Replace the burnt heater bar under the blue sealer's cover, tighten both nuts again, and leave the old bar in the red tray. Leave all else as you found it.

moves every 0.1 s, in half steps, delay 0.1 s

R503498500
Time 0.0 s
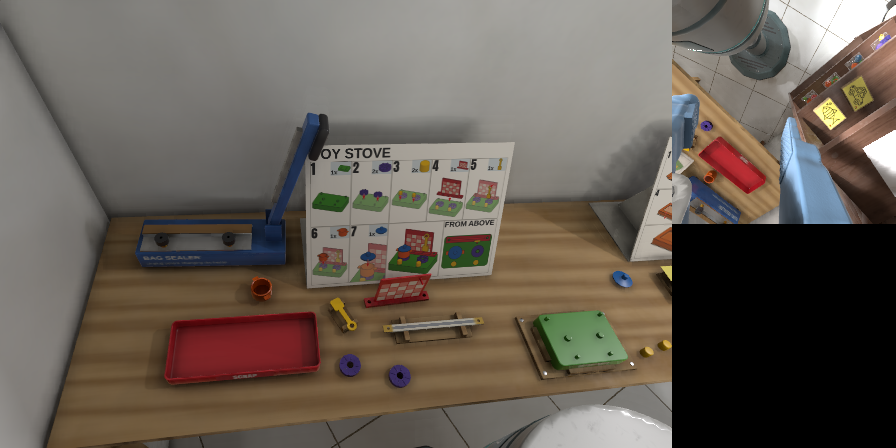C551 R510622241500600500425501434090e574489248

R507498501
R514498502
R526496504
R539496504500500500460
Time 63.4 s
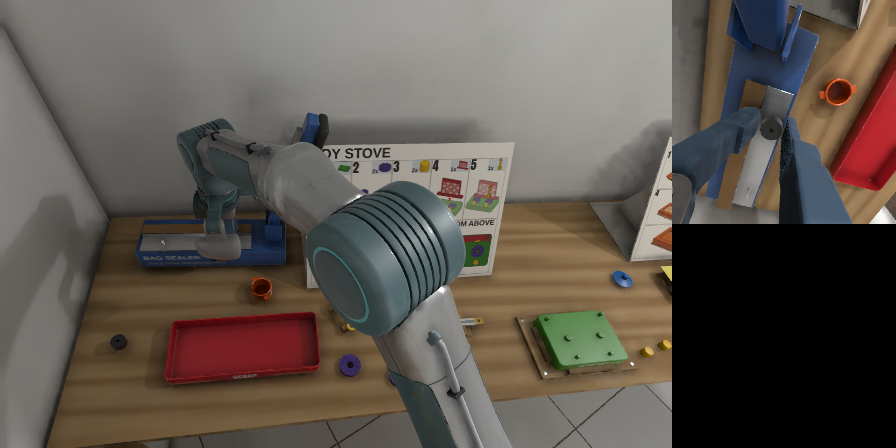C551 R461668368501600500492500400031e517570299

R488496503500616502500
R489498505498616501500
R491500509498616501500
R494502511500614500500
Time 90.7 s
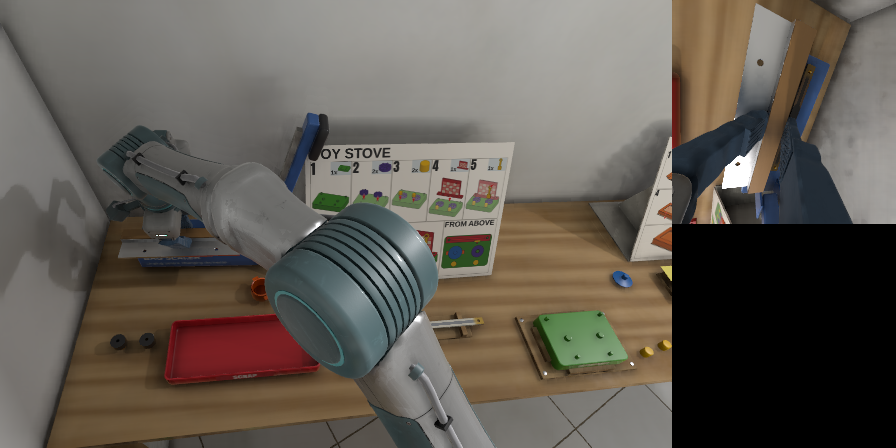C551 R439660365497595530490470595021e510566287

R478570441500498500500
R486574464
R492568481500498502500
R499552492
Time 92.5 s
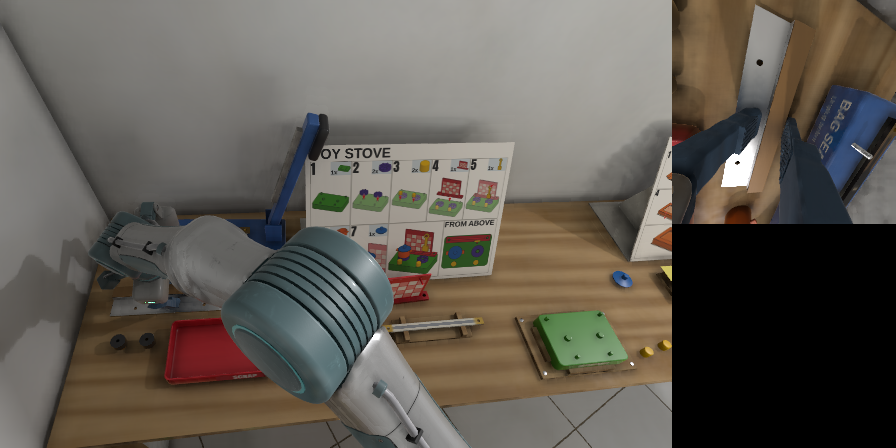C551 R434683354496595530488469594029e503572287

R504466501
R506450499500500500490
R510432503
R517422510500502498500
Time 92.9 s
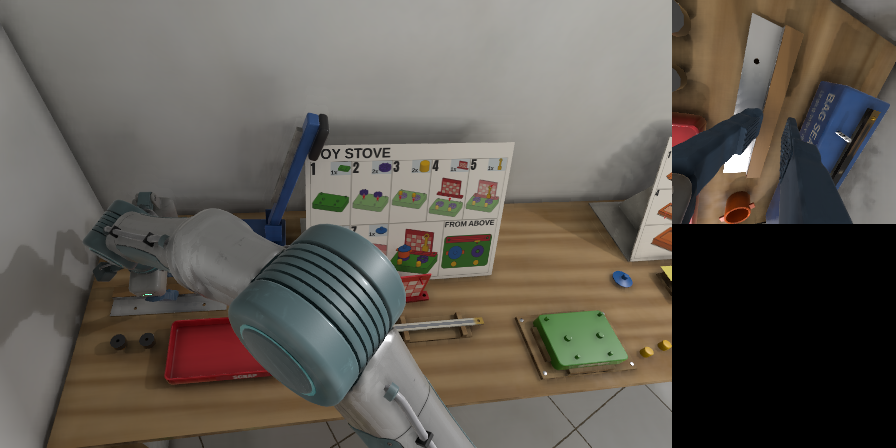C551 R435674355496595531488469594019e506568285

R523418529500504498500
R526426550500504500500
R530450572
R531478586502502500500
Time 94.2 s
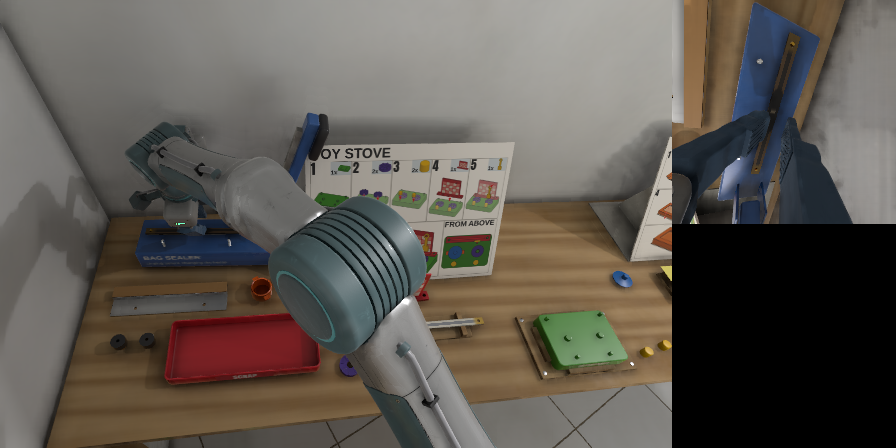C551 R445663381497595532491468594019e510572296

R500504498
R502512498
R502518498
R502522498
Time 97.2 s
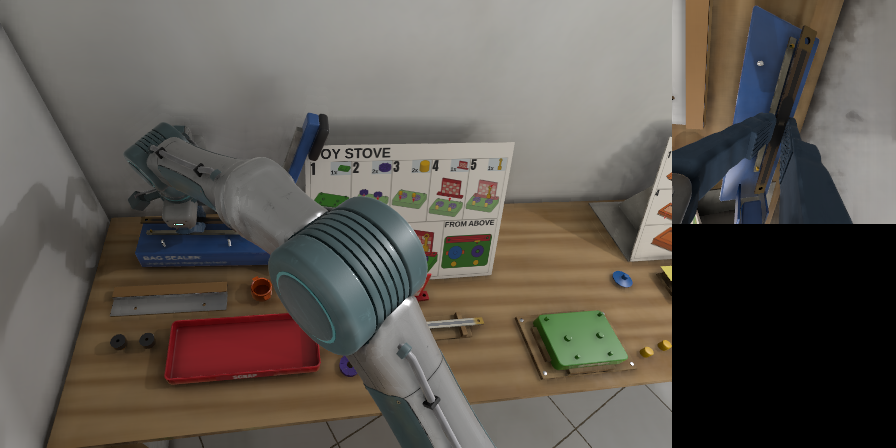C551 R444663381497594533492467594012e511571295

R510468459517498518500
R516460441520498526500
R526454420521496532500
R536458407518494536500
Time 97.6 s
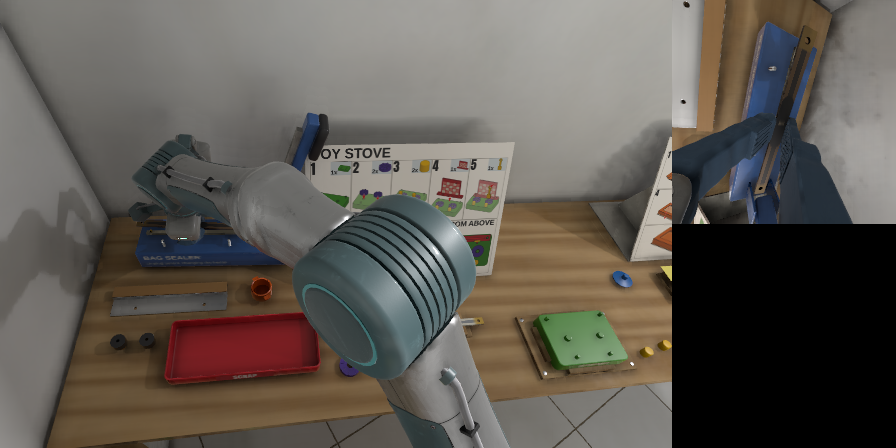C551 R446657372483588544496455589012e522556282

R546470401510494531500
R555486399501494524500
R562506403492498509500
R567522406487500492500
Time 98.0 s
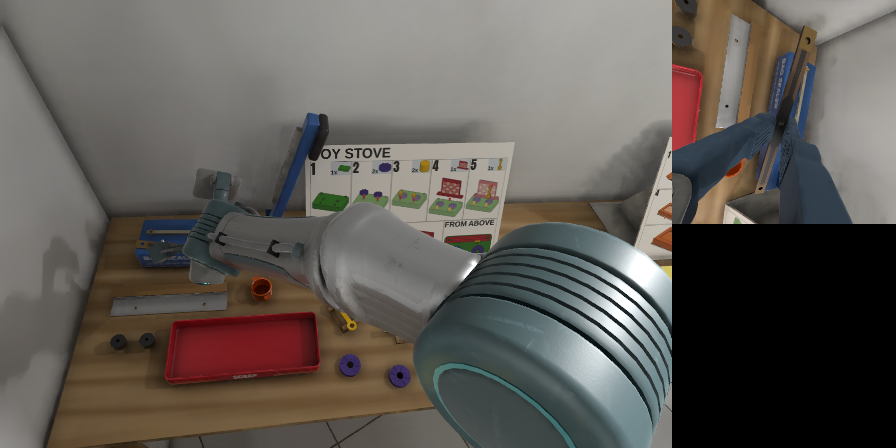C551 R456652351463579549503449586012e538545266

R568540410482500475500
R566554417479500464500
R557562432478500458500
R546558448479500461500
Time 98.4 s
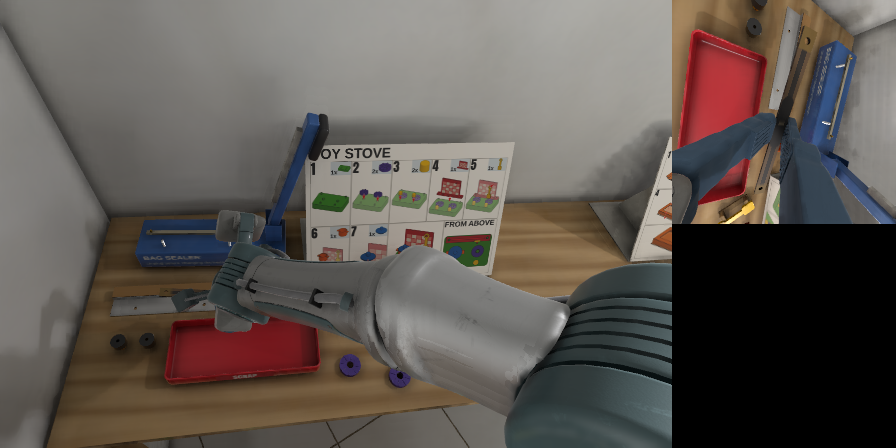C551 R470661333478589539495459591012e540543262

R531544466482500469500
R519528478488500480500
R511514489
R504502497498500498500
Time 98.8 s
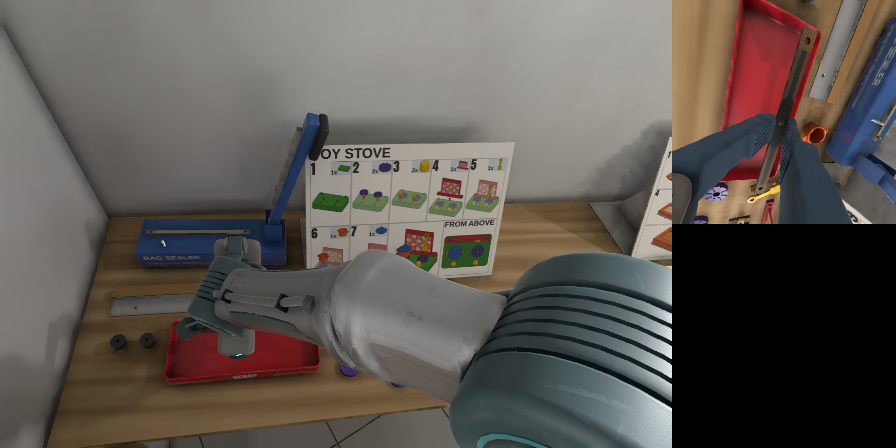C551 R475669327496595530488470595012e535545264

hold
hold
hold
hold
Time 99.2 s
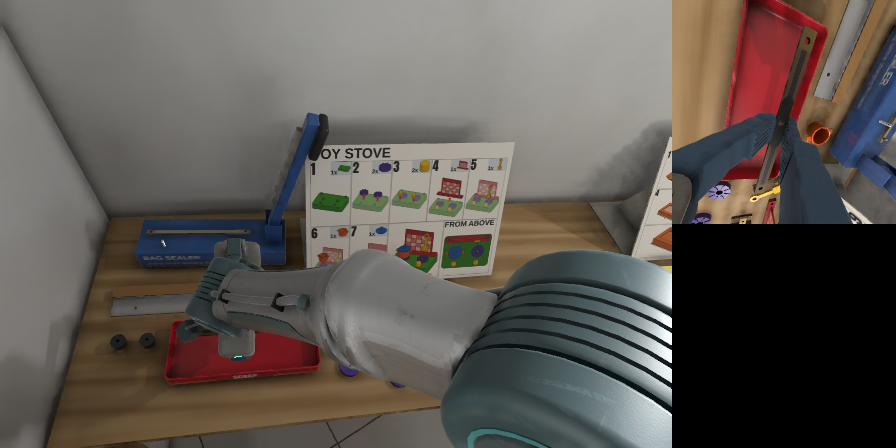C551 R476670327496596529488471595012e535545265

R502498500
hold
hold
R500498500
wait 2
R502502498
R502510496
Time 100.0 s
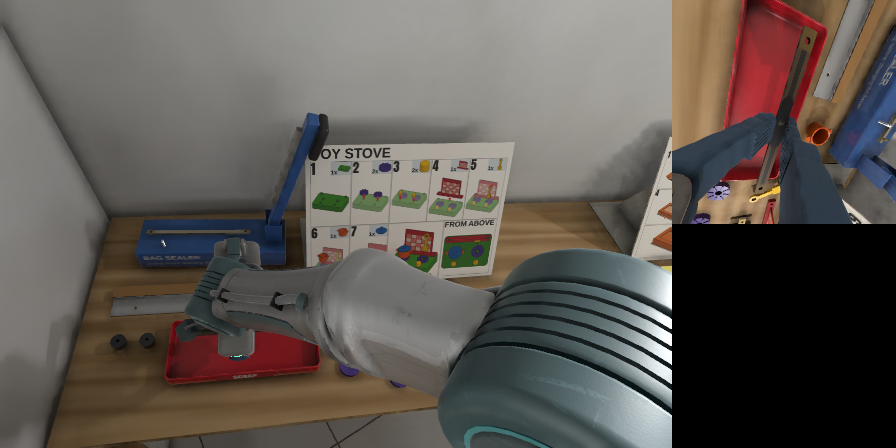C551 R475670327496596529488471595012e535545265

R500520496
R501530494
R501538494
R503542494
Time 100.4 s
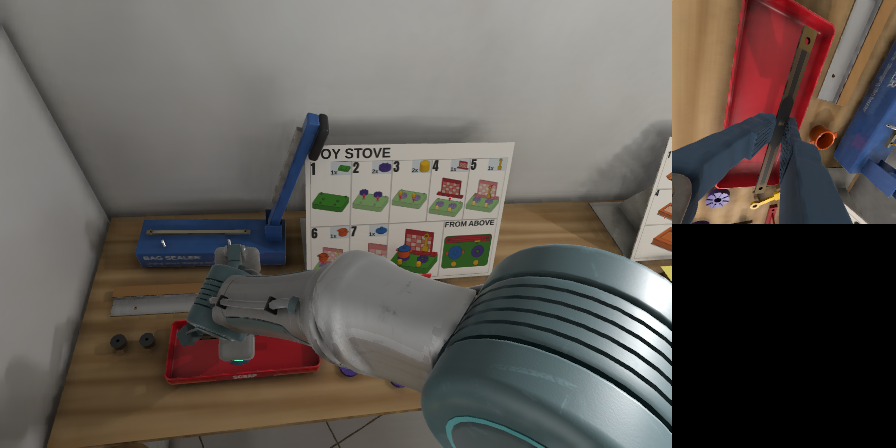C551 R475675326496596529488471595012e531547267

R500538498
R500530498
R502522498
R502514498
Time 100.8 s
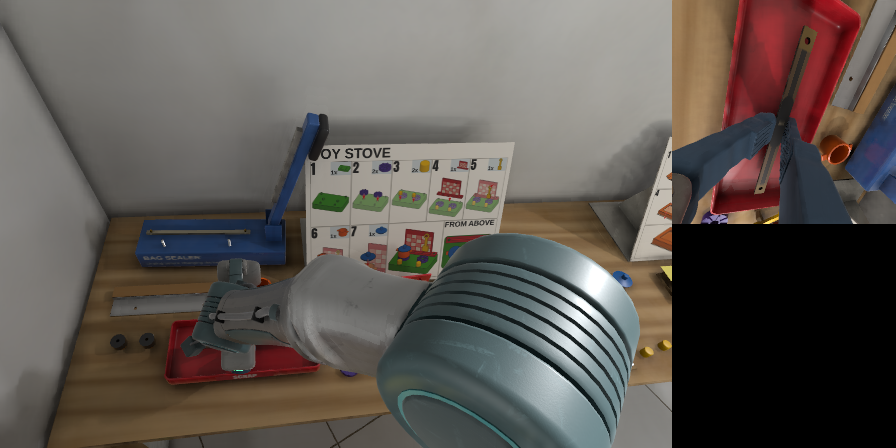C551 R475683326496596529488471595012e527549270

R502508500
R502502500500500500510
R502498498500500500504
R502498498
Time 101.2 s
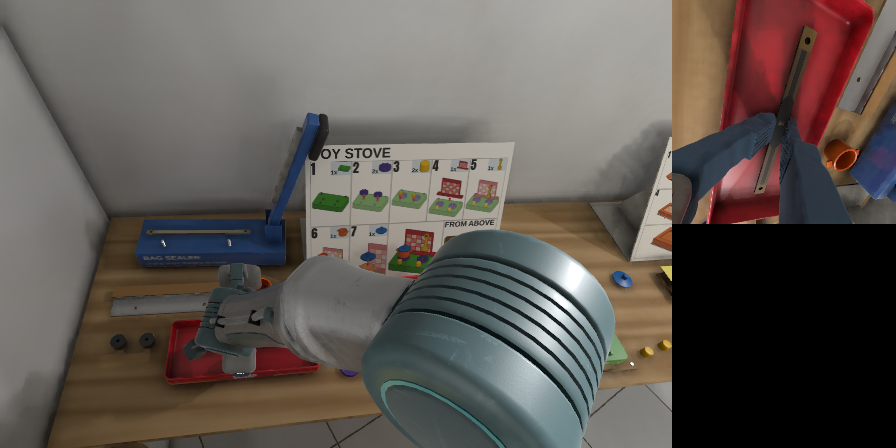C551 R475685326496596529488471595013e526550271

hold
hold
hold
hold
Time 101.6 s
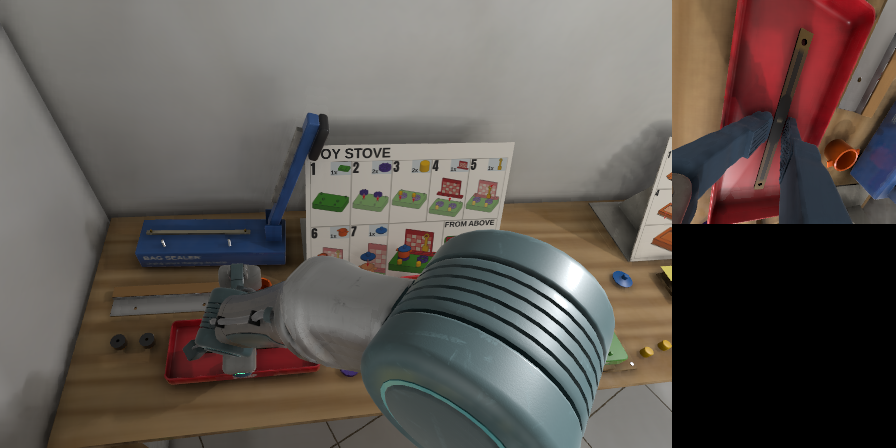C551 R475685326496596529488471595016e526550271

R502494500
R502488500
R502476500
R502462500500500500506
R508444503503500504500
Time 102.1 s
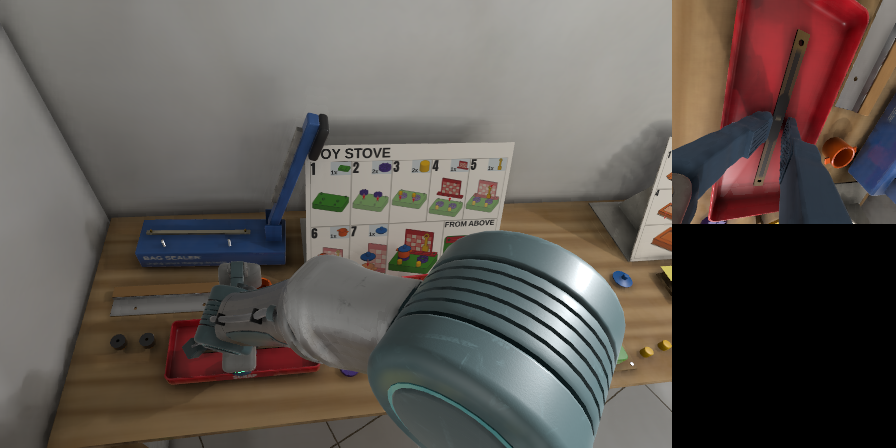C551 R475682326496596529488471595016e529548269

R513428506509500511500
R529416508516500520500
R545410512521500527500
R564410516522500531500
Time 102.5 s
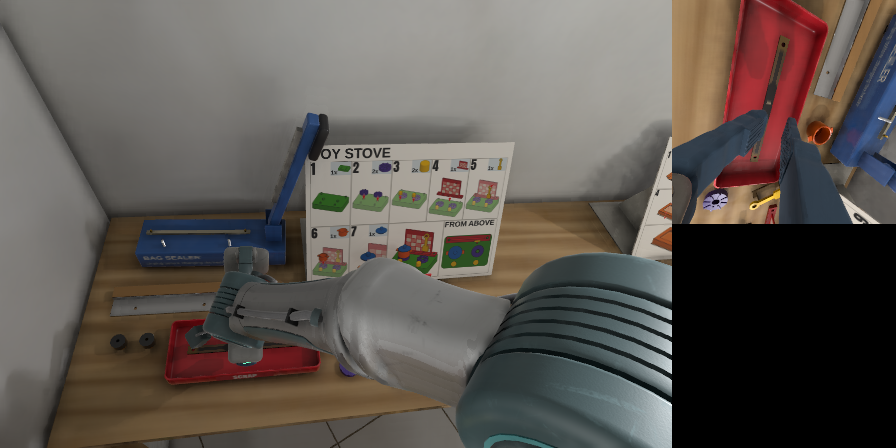C551 R479667328486592537491462592022e545541258

R578416521522500529500
R592426523519500521500
R600438523516502513500
R610450524512502504500
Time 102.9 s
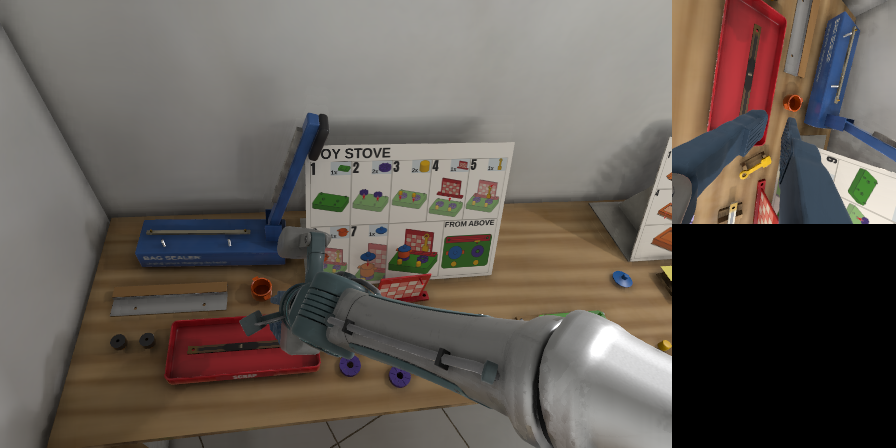C551 R496651332470582549500448586022e565539241

R616462523507502497500
R620476521504504490500
R623490517500504486500
R625504515497504481500
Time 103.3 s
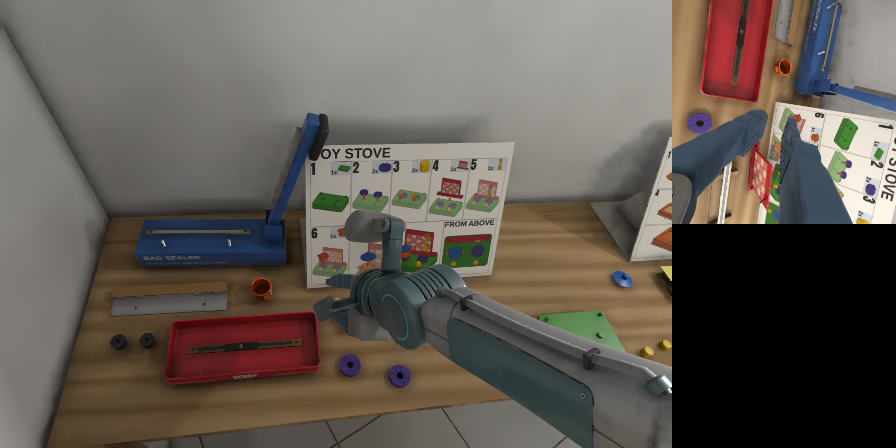C551 R519644336472580553500444583022e570540229

R626518512493504479500
R620536510489504478500
R614552510485504478500
R606568510481502479500
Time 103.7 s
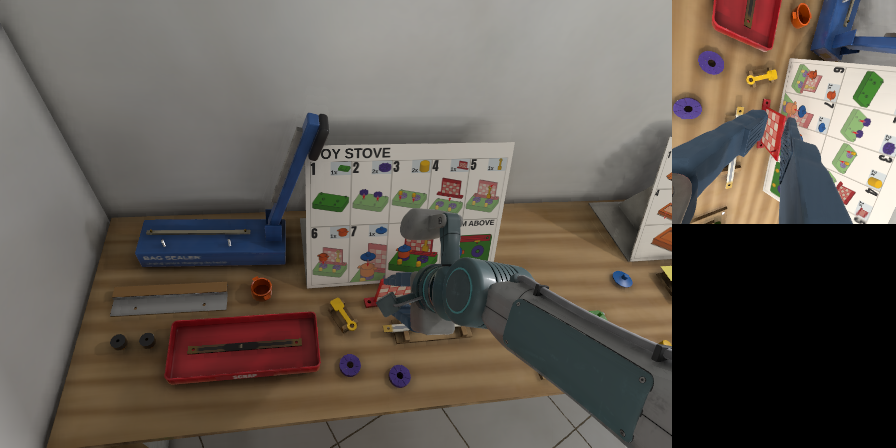C551 R544649338484585549494449586022e565539231

R595578510478500481500
R577580512480498485500
R559574509481498488500
R540554505485498492500
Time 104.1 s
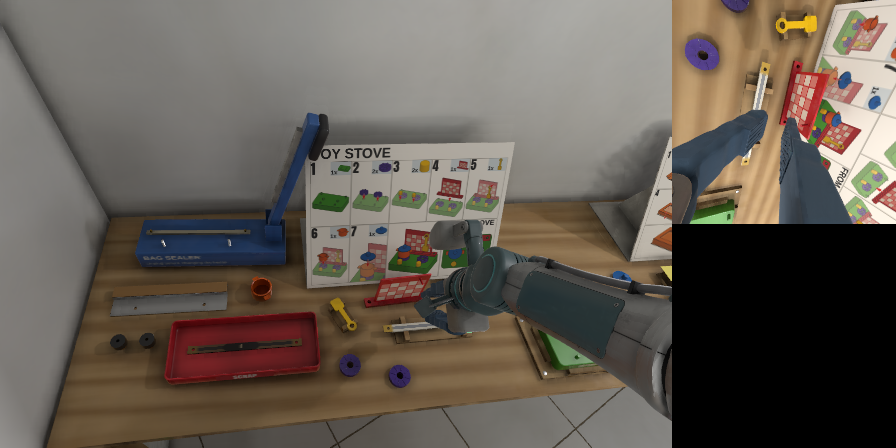C551 R562664341493593537489463592022e564539251

R524534501491500495500
R510516499494500497500
R502504498498500498500
hold
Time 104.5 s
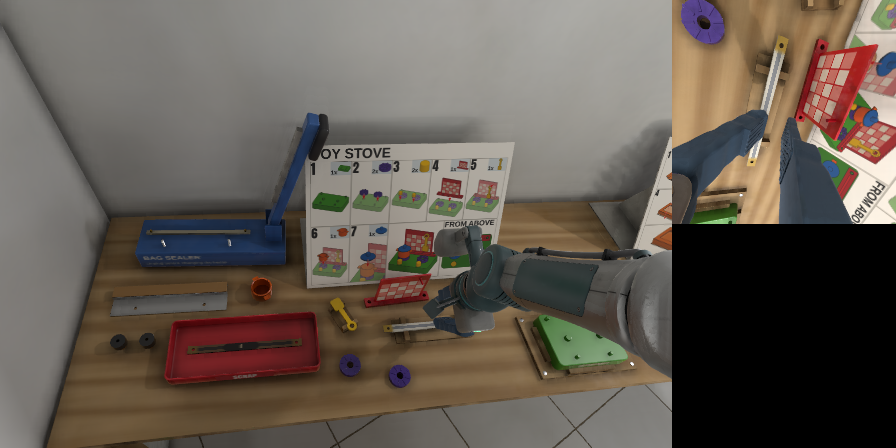C551 R566671342495595531487469594022e565540257

hold
hold
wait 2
R499498496
hold
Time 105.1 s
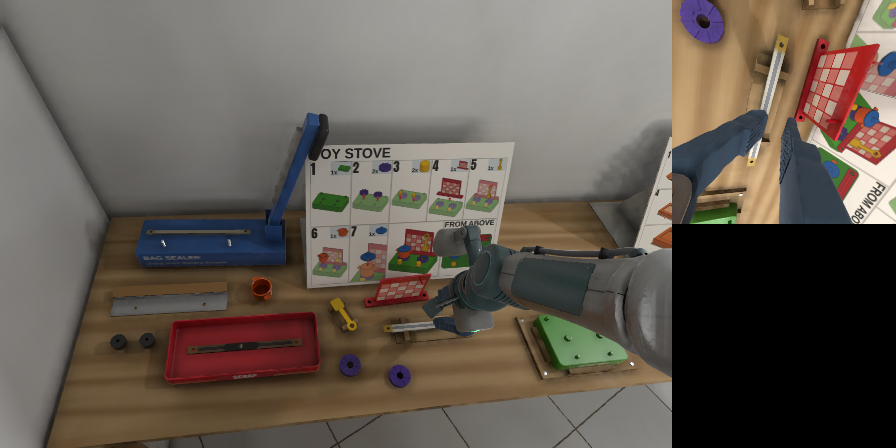C551 R566671342496595531487469594022e565540257

hold
hold
R501504496
R501510494
R503518494
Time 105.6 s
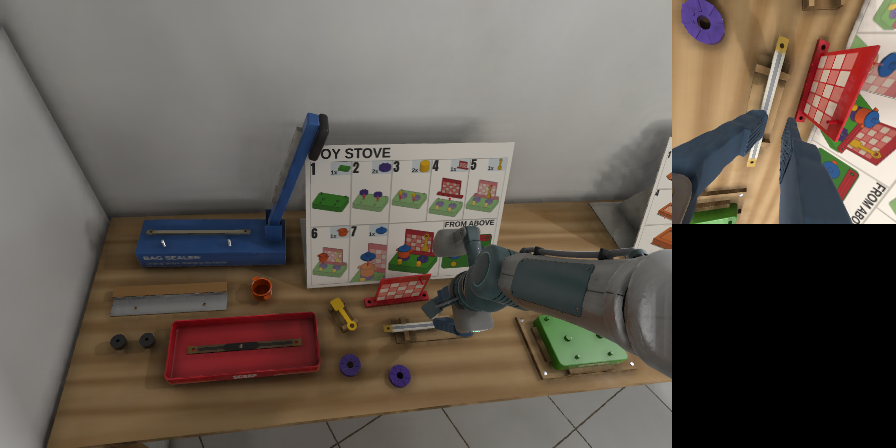C551 R566672341496595531487469594022e565540258

R503524494
R501530494
R501532492
R501530494
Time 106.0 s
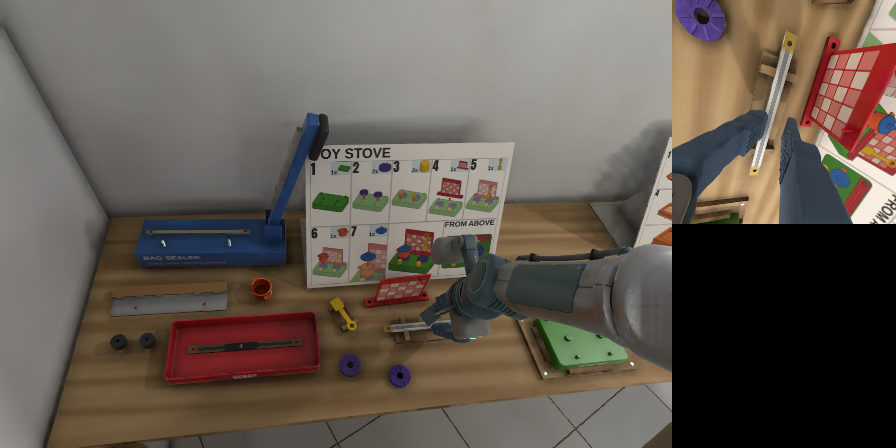C551 R566678340496595531487469594022e565541264

R501524496
R501518496
R501512494
R501506494
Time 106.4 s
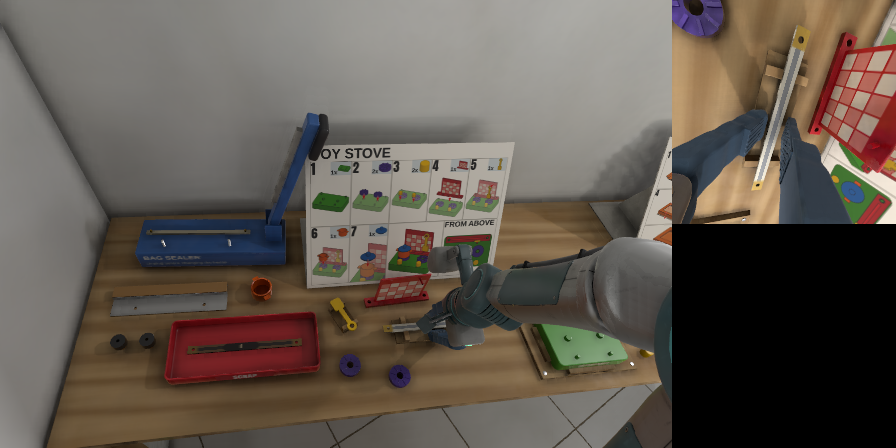C551 R566683340496595531487469594022e566542268

R501502496
hold
hold
hold
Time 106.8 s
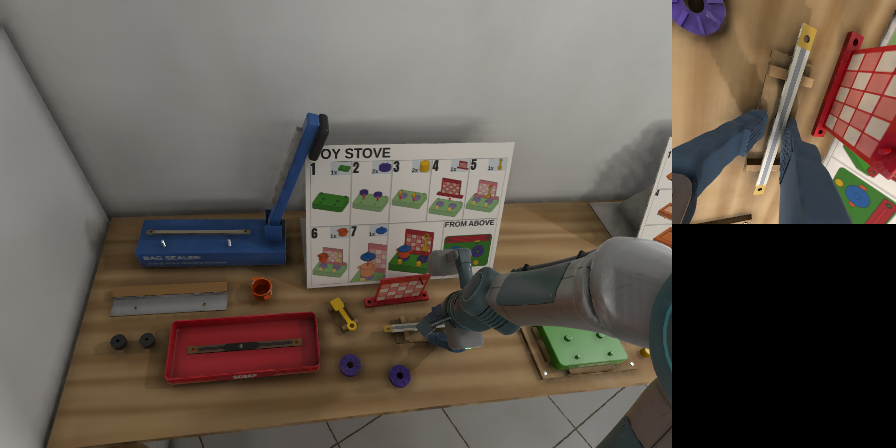C551 R567684339496595531487469594022e566542269

R498498498500500500488
hold
hold
R501498496500500500495
hold
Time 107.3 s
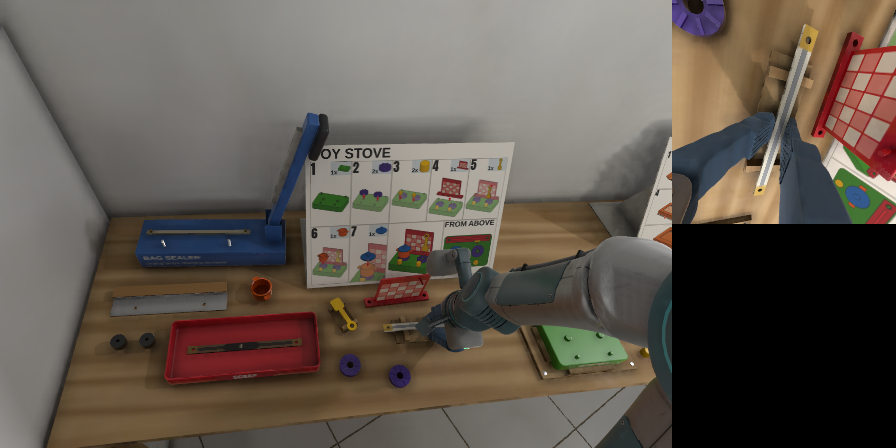C551 R566684339496595531487469594013e566542269

R500496498
hold
R500494498
R500490498
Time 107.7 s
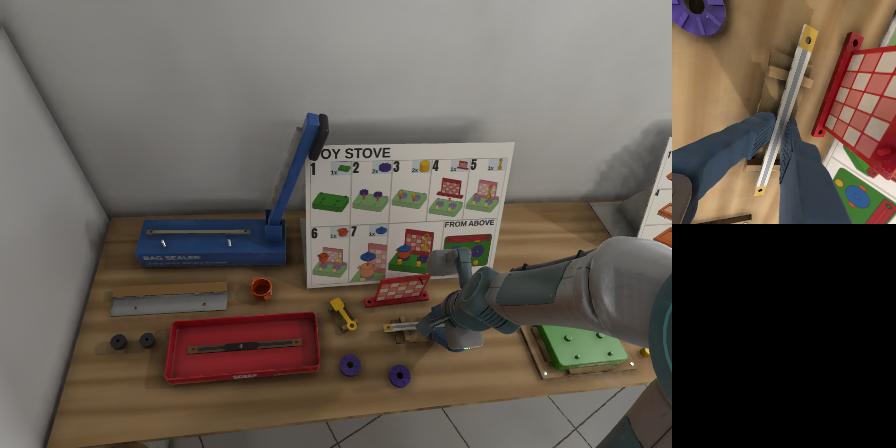C551 R566684339496595530487469594013e566542269

R501484496
R501476496
R500470498
R500468498
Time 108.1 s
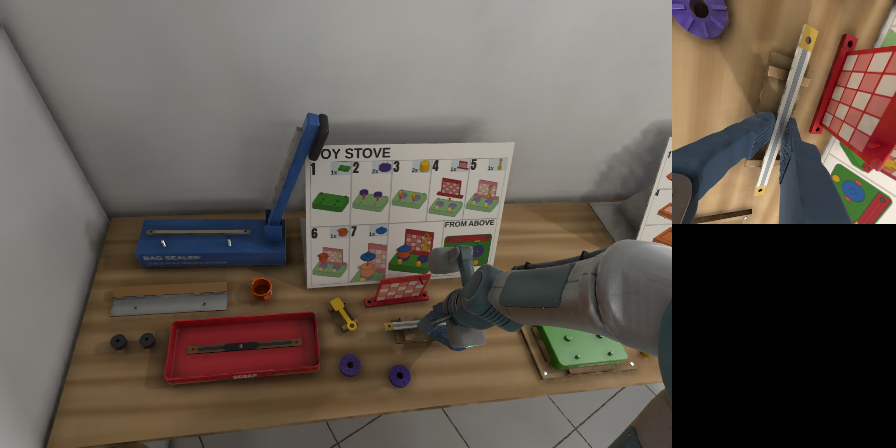C551 R566680339496595531487469594013e565541264

R498470498
R498474498
R500480498
R500486498
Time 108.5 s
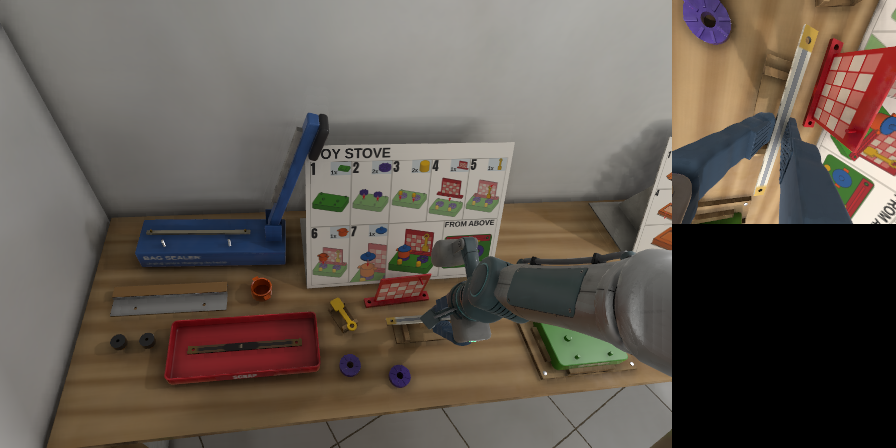C551 R566675339496595531487469594013e565540259

hold
hold
hold
R492488499504500501500
